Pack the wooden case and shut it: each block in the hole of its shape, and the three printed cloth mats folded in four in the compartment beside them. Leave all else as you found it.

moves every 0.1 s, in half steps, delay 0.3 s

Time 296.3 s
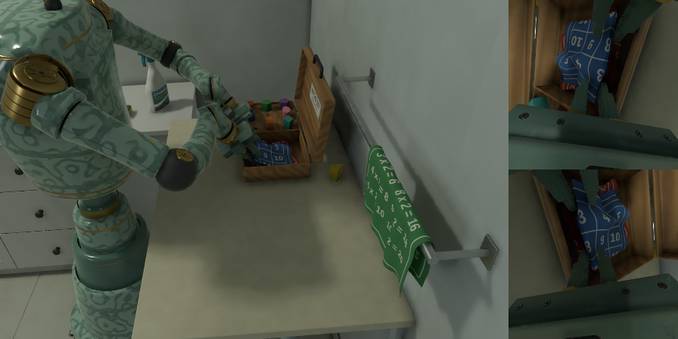C537 R497690518554580527582443505018e454636432 L495691539557580482418557495018e423641608

R489482495 L490482502
R488480494500500500503 L487480502500500500503
R488478494 L486478505
R487476492 L487476506
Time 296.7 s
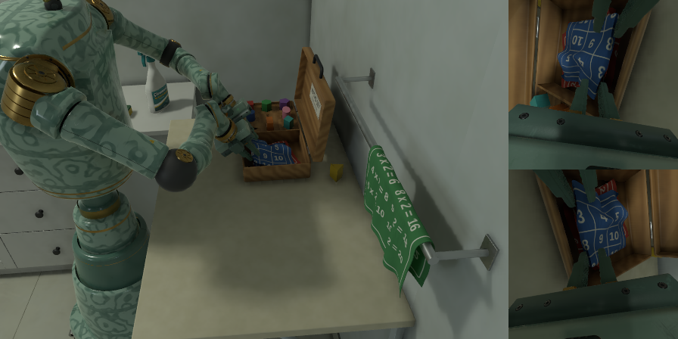C537 R495687517554580527582443506018e455635431 L494688539557580482418557495018e423641609

R486472490497504500500 L485472510502496499500
R485470486496506498504 L485468513503494498505
R487464482495508496500 L484464516505492497500
R487460478495510496504 L484460519505490497503
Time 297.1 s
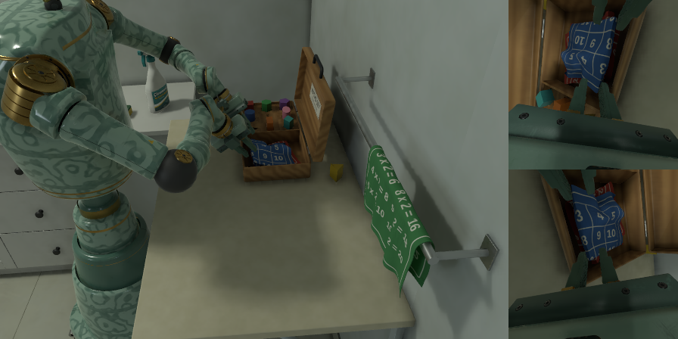C537 R493682515554580526582443505021e455634429 L491683540557580482418557494021e422639611

R486458476492512496500 L483456521508488497500
R488454476492512496500 L484454523508488497500
R495452479494510495500e513476501 L491454521508492497500
R499450478492506496504 L497452520509494496504
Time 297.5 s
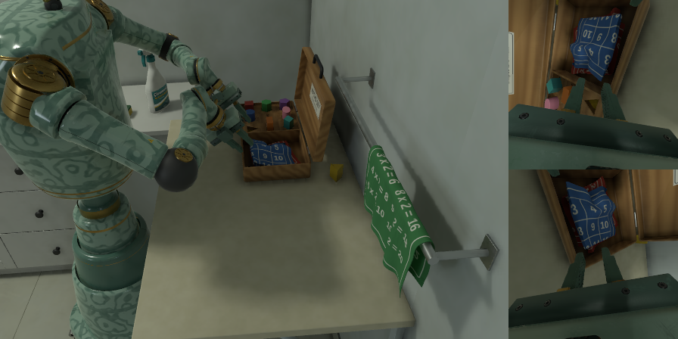C537 R490674511558579520580441502029e456632427 L487675544560579489420560491029e421637614

R505446482492504496500 L504446519509496496500
R510444483491502494500 L508444519507498495500
R511444485491502494500 L510442518507498495500
R513444484494502495503 L510444518509500496503
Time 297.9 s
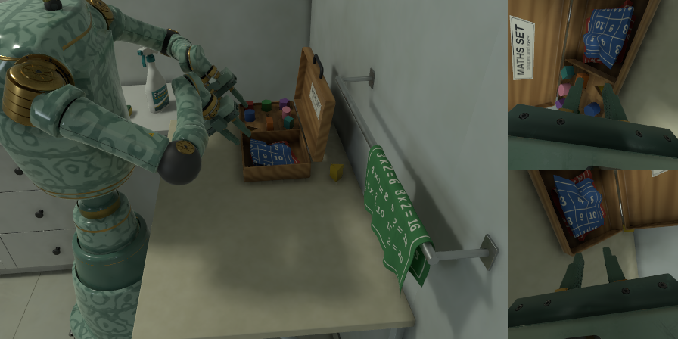C537 R489664506562578512578438501033e458628427 L486665549563578497422562490033e422634615

R512450486494500495500 L510448515509500496500
R511456488495500496500 L508456511507500495500
R507468493496500498500 L506470508503500498500
R504480495496500498500 L503482505502500499500
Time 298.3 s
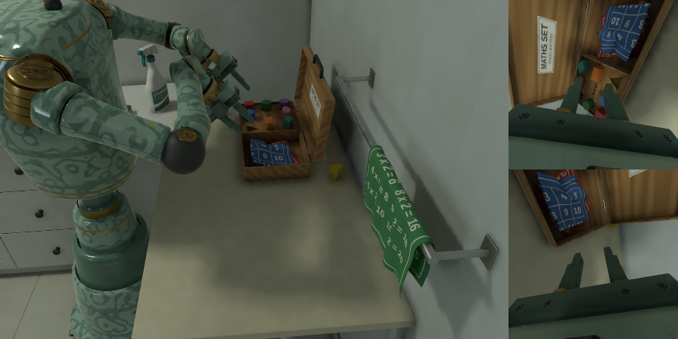C537 R491651503565576507576435503036e461621427 L488652553565576502425565493036e426628616

L502490503
hold
hold
hold
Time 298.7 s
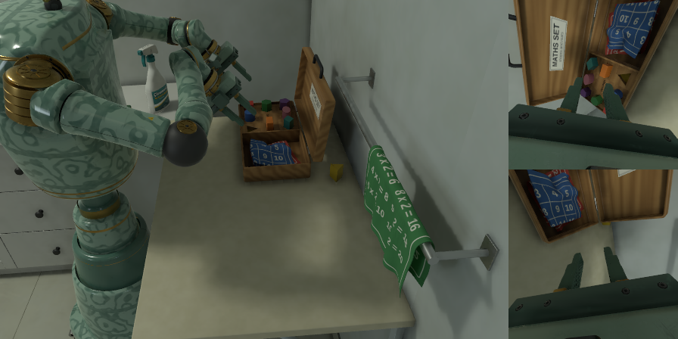C537 R493645501567574505574433505036e462616427 L489646555567574504426567495036e428624617

B500498500
R499498498 B500493500
B500486500
B500479500
B500471499
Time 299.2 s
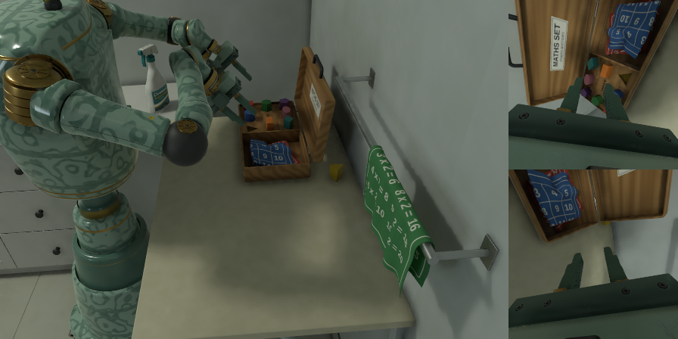C537 R493645501567574505574433505036e463616427 L489646554567574504426567495036e428624617

B500465499
B500459500
B501454500
L499498498 B501449499
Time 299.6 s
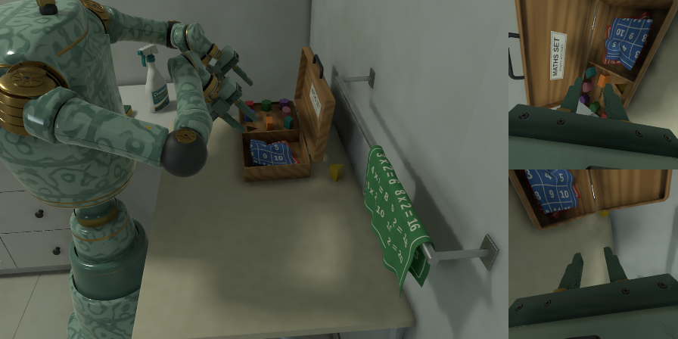C537 R494645490567574505574433505036e463616417 L490646544567574504426567495036e428624608

B500445499
B500442499
B500440499
B500440499
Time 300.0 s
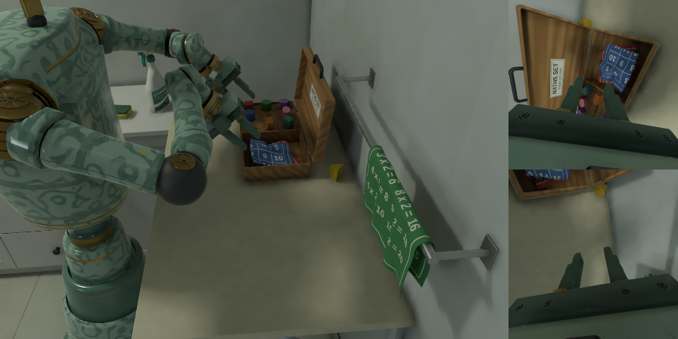C537 R496645469567574505574433505036e465616397 L492646522567574504426567495036e430624588

B500440499
B501440499
B501442499
R500500500 B500445499
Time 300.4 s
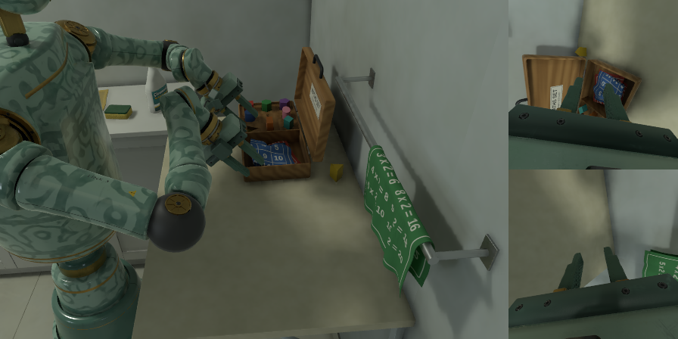C537 R497645442567574505574433505036e466616371 L494646496567574504426567495036e432624561

B500448499
B500453499
B500458499
B500464499
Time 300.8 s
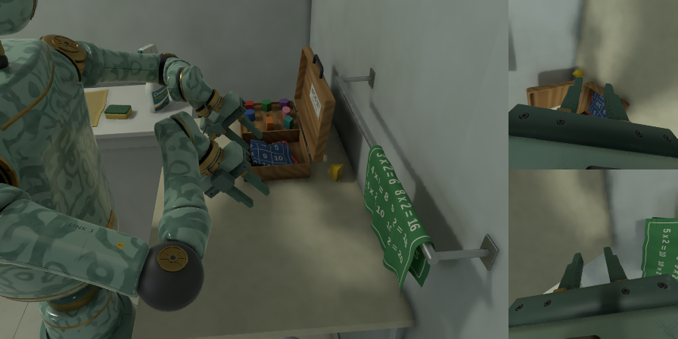C537 R499645416567574504574433505036e468616345 L496646470567574504426567496036e435624536

B500470499
B500477500
B500484500
B500492500
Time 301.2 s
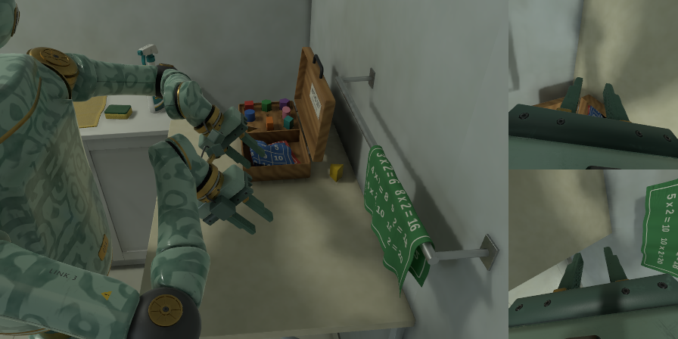C537 R500645398567574504574433504036e469616326 L497646452567574504426567496036e436624517

hold
hold
hold
hold
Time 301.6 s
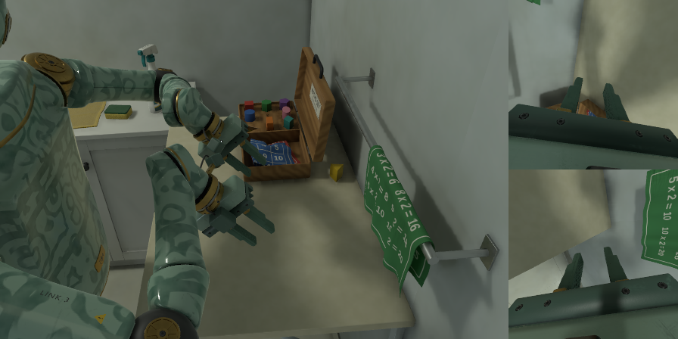C537 R501645392567574504574433504036e469616319 L498646446567574504426567496036e437624509

hold
hold
hold
R507494495500500497500 L505492497
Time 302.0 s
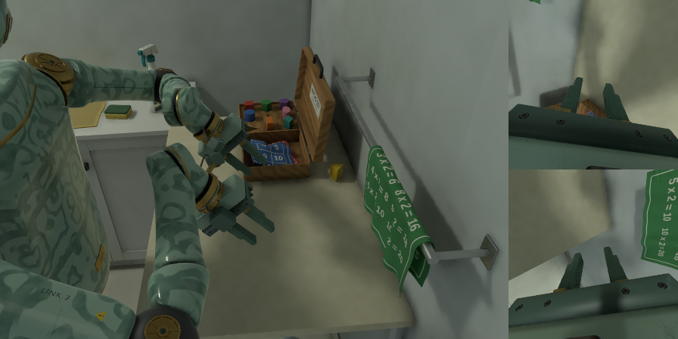C537 R501645393567574504574433504036e469616319 L498646446567574504426567496036e437624509

R514488488501500494500 L514482488
R525480480500500490500 L525470480500500497500
R536472475500500486500 L534458476501500494500
R546466468500500483500 L543446470
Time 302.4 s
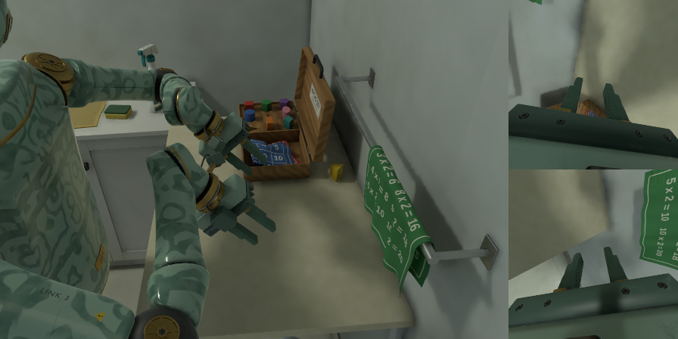C537 R502645392568573504573432504036e469616318 L499645446567574504426567496036e437624509

R551462462502498482500 L548440464499498496500
R554460459502498479500 L551438462501498494500
R554458459501500477503 L552440463501500494503
R555460464502500479500 L552446463500500493500
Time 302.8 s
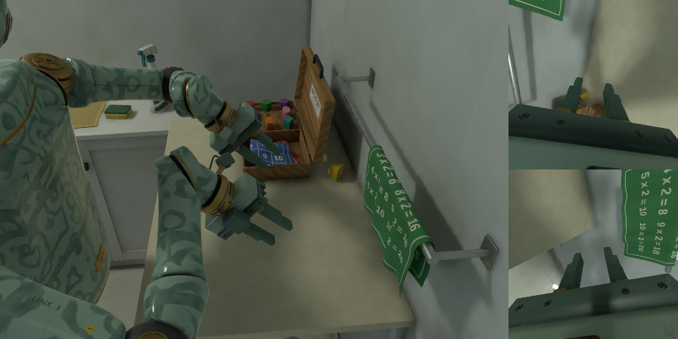C537 R510638386575566504566425504036e468614313 L507635440569573504428569496036e445620503

R553464468501500480500 L554454465
R553468468501500480500 L555460466501500494500
R551470469502500482500 L557466467501500494500
R550472470502500482500 L557472467498500494500
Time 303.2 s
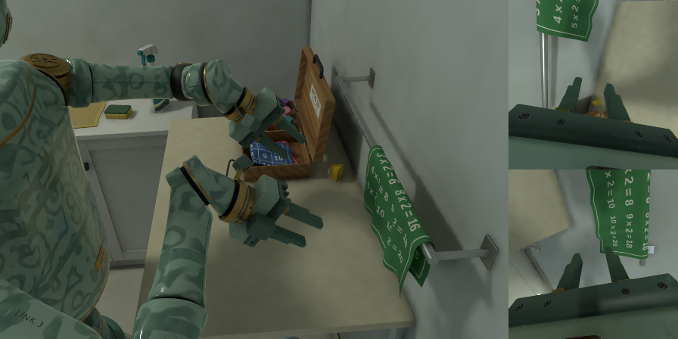C537 R523630378584553506553415504039e466612304 L519623432572570505430572495039e455614492

R549472473502498482500 L556474465498500494500
R551474472502498482500 L556474468501500494500
R549474473500500483500 L556474468501500494500
R543476475501500484500e496486488 L550478470499502496500
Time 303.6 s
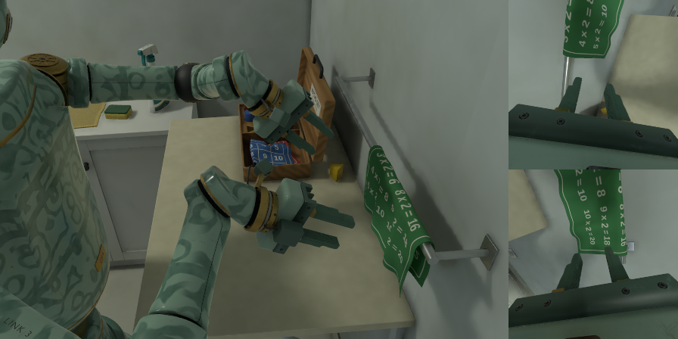C537 R535624371591541506541409503039e464611299 L532616425573568505433574495039e461609481

R537478479501500487500e498486490 L542482476499502496500
R526484484500500490500e498498497 L530484484499500496500
R515490490500500493500e498502497 L519490489
R507494495
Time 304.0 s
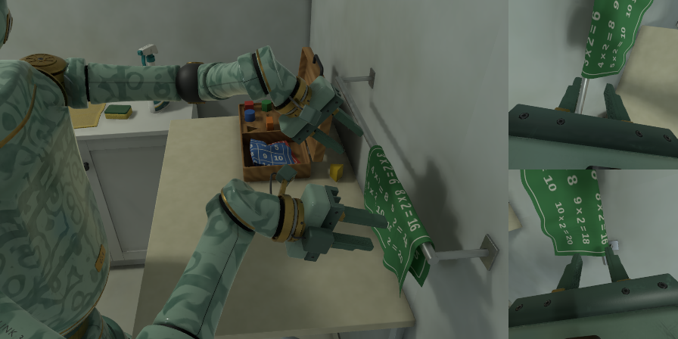C537 R545618365595530507529404502039e462609296 L544611418575566505434575496039e465604470

L502498499
hold
hold
R500502500500500497500 L498502501
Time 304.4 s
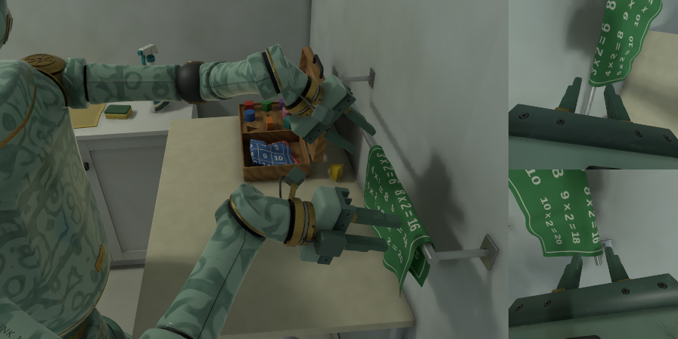C537 R549616363596526507526403502039e462608295 L548610416576565505435576496039e466602466

R502504499501500494507 L501504502
R504506499500500490500 L504508502
R507510500502500486508 L507510503
R510514500502500482500 L507512503500500503500
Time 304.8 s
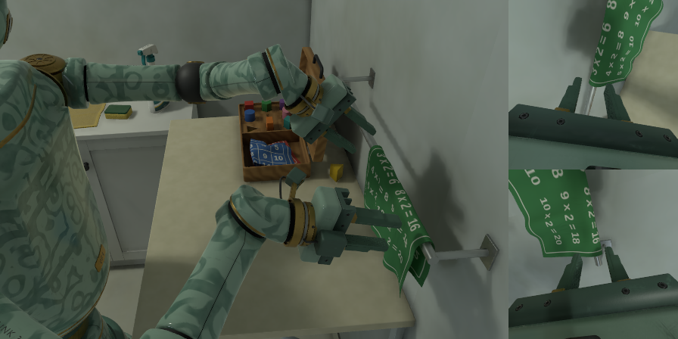C537 R549617363597524507524403502039e462609295 L548610416576565505436576496039e466602466

R513514501501500480506 L508514501
R514514500501500480500 L510514503500500503500
R513510501502500482500 L511512505
R511508502501500487500 L510512503500500503500
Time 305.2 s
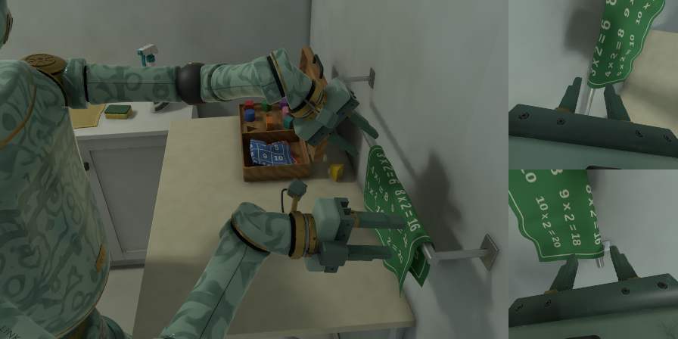C537 R551619363599513507513401501060e461613296 L550612417575565505435576495039e466603466

R513506501500500490500 L511512502
R514502500 L511512502
R514500500499500498503 L510510500
R516498501500500500500 L510510500
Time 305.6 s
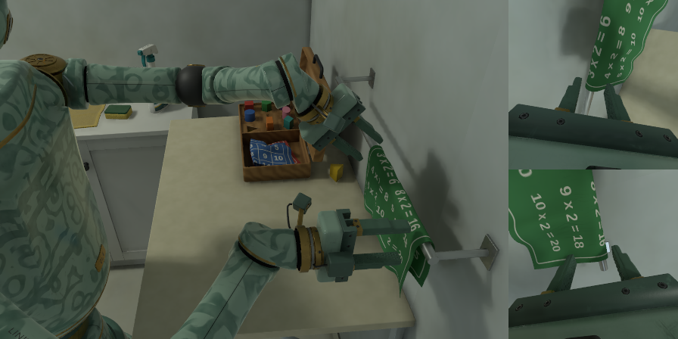C537 R554622364600502507501400500060e461617298 L552615418574567505433574495039e466603465

R516498501 L510510500
R514498500 L513510501
R514498500 L513510501
R516500501 L510510500
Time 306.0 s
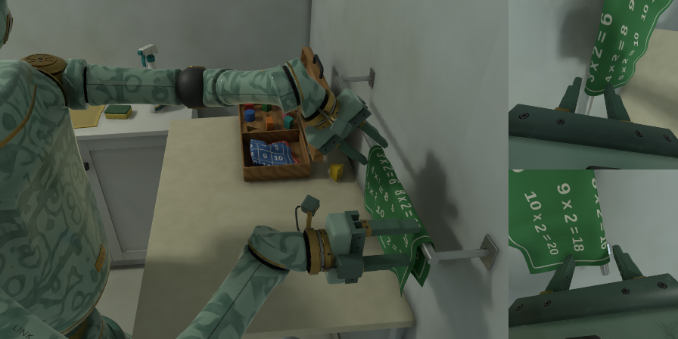C537 R558622364600500507500400500063e462618300 L555618418574567505433574495039e466604463

R514500502500500500496e507490510 L510510500
R511498502 L508508501
R510494500500500500494 L507506500
R506494501 L504504499
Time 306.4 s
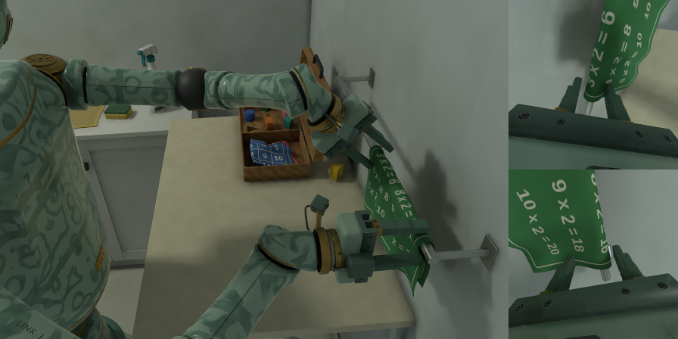C537 R562622364600500507500400500063e463617302 L558621418574567505433574495039e466604462

R503492500500500500492 L502502499500500500497
R500492500
R500490500500500500490
R500492500500500500494 L498498501
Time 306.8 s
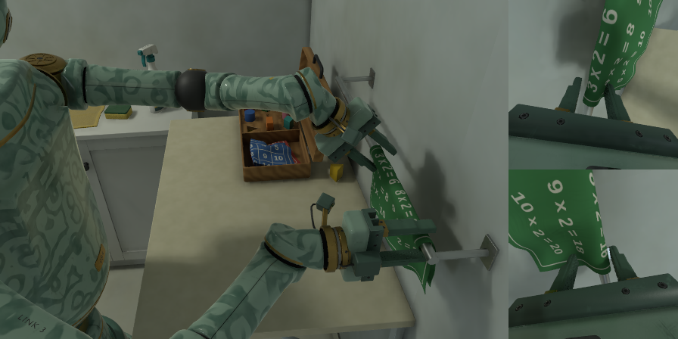C537 R564621364600500507500400500045e464616303 L559622418574567505433574495038e466604460

R497492500
R497494500
R500496500500500500497
R500498500
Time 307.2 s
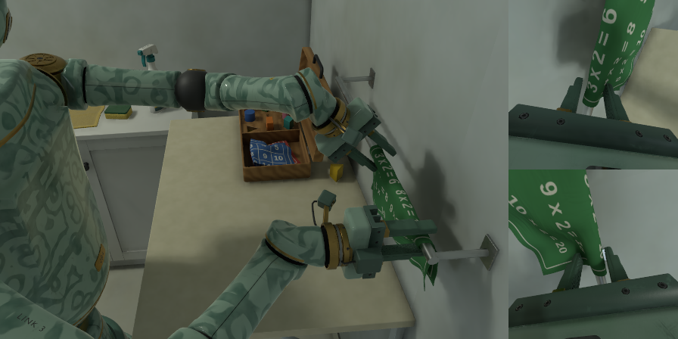C537 R564620364600500507500400500039e464615303 L559622418574567505433574495036e466604460

hold
hold
hold
hold
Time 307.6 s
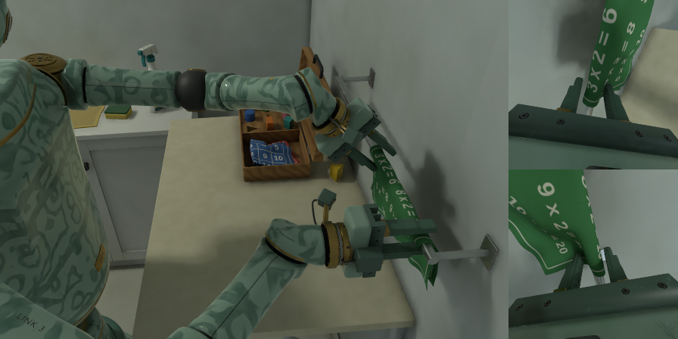C537 R564619364600500507500400500036e464615303 L559622418574567505433574495036e466604460

hold
hold
hold
hold
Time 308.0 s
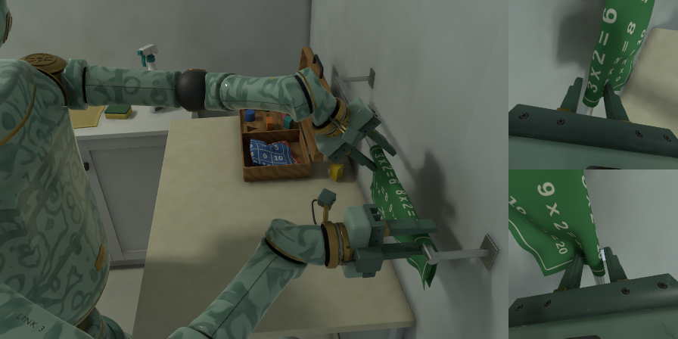C537 R564619364600500507500400500036e464615303 L559622418574567505433574495036e466604460

hold
hold
R498498501500500503500
R500498500499500506500 L500500500500500503500
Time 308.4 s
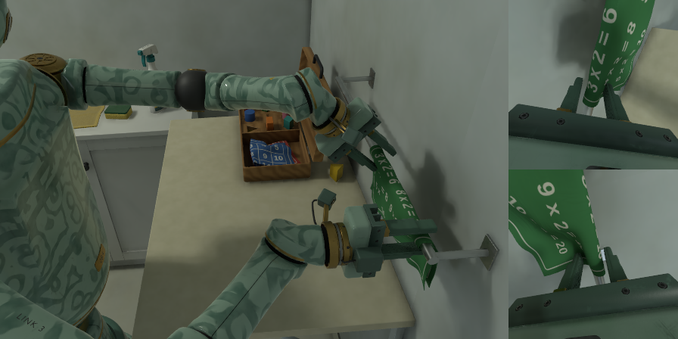C537 R564619364600500507500400500036e464615303 L559622418574567505433574495036e466604460

R500500500500500510500 L500500500501500504500
R500502500500500514500 L497500500499500506497
R500502500498500518500 L497500500499500508497
R501500502498500521497 L500500500500500510500
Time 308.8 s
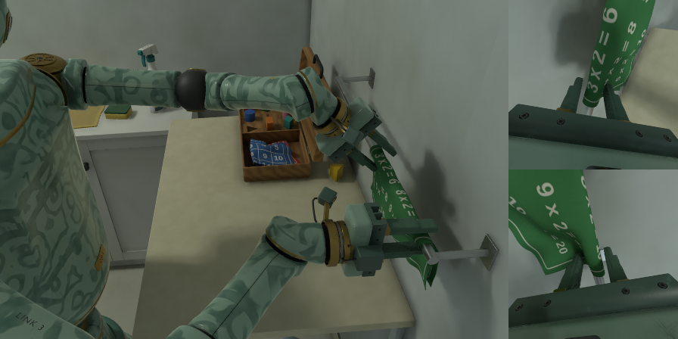C537 R564619364600503507503400501036e464614303 L560622418573568505432573495036e466604460

R503502500499500523500 L500500500500500510500
R502502499499500523500 L500502500500500510500
R500502500499500520500 L499502498500502510500
R501500502500500517500 L497500500500500507500
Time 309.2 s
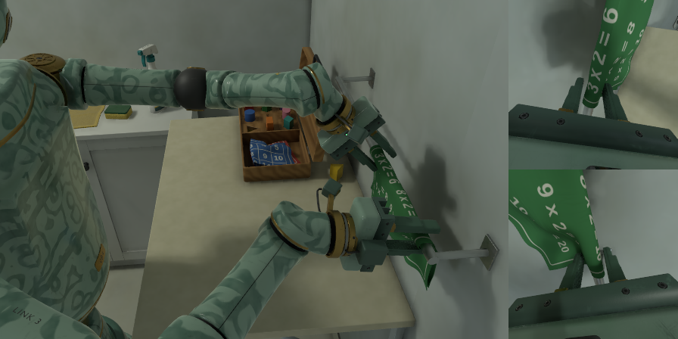C537 R565620364598518507518402502033e465610303 L560623418568573505427569495033e466602457

R500500500499500513500 L498498501501500504500
R498500501499500508500 L498498501500500503500
hold
hold
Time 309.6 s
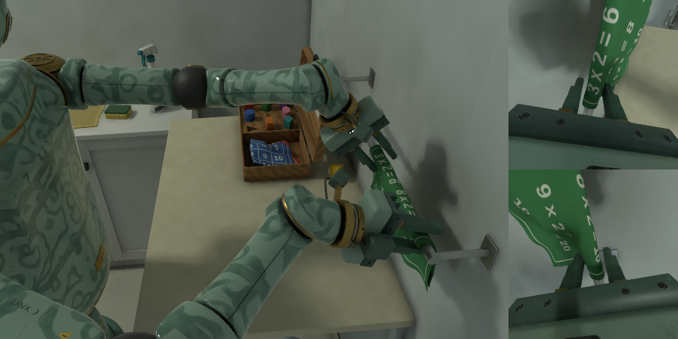C537 R565620364595532507531405502033e467605304 L560623418564577504423564495033e466599454

R499498498
hold
hold
hold
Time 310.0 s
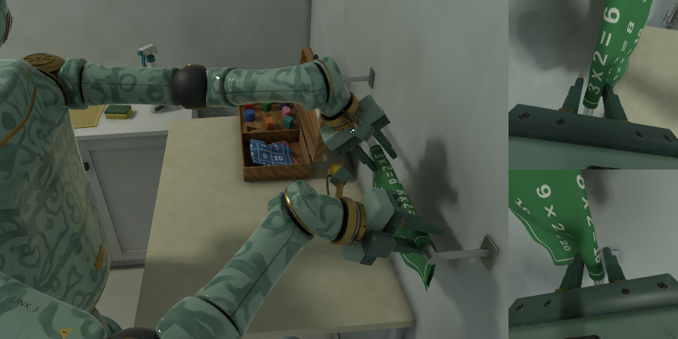C537 R565621364594534506534406503033e467604305 L560623418563578504423563495033e466599454

R498498501500500500497 L500500500500500500497
hold
R498498501500500500497 L499498498500500500497
L497498500
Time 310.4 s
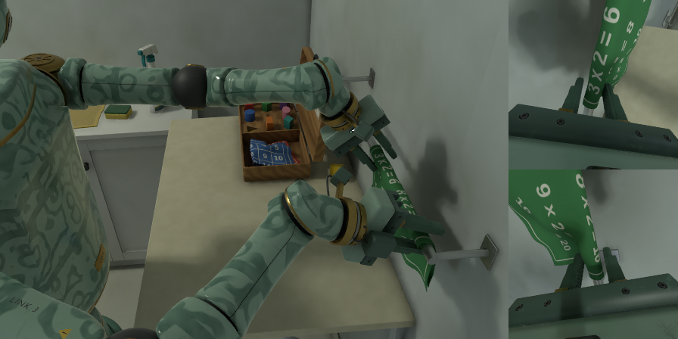C537 R565621364594534506534406503032e467604304 L560623418563578504423563495033e466599454

R500498500500500500497 L497498500500500500497
hold
R497498500500500500497 L498498501500500500497
hold
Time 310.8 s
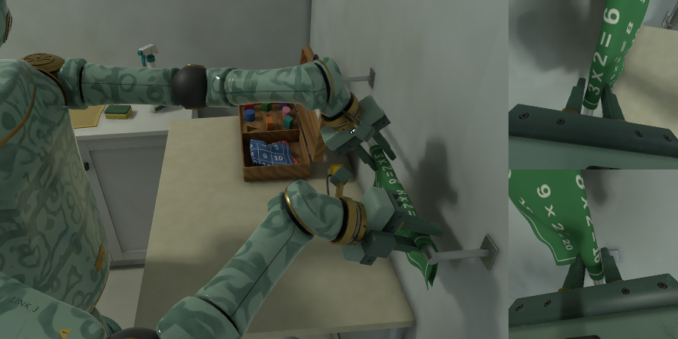C537 R565621364594534506534406503024e467604305 L560623418563578504422563495024e466599453

R500498500500500500497 L500498500500500500497
R500500500 L500500500
R500498500500500500497 L500498500500500500497
hold
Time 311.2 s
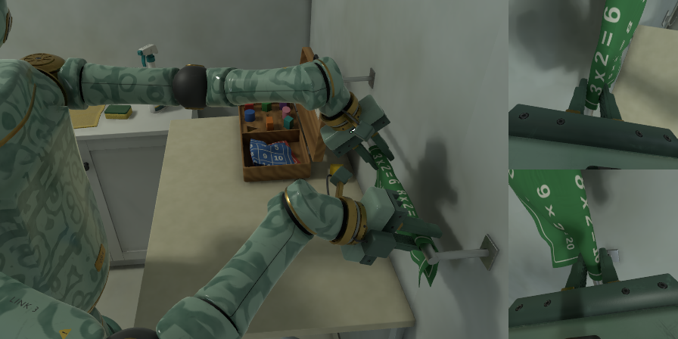C537 R565621364594534506534406503019e467604304 L560623418563578504422563495019e466599453

hold
hold
hold
hold
